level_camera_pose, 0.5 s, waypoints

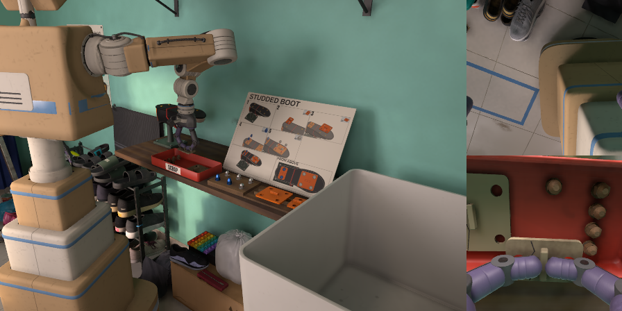R -174 457 1280, -4 100 5, -76 -6 64, 2, tips 0 -10 129, 0 8 129. L -741 543 1419, 0 100 0, 97 0 -25, 126, tips 0 75 146, 0 -74 147. Base. Camera 1269, 0 35 94, 100 0 0
R456614570496600505424494564002t500500500i500500500 L315636605500600500597500475126t500500500i500500500 B500500500

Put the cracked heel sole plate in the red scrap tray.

R457622570499600500423499564000t500503499i500496497
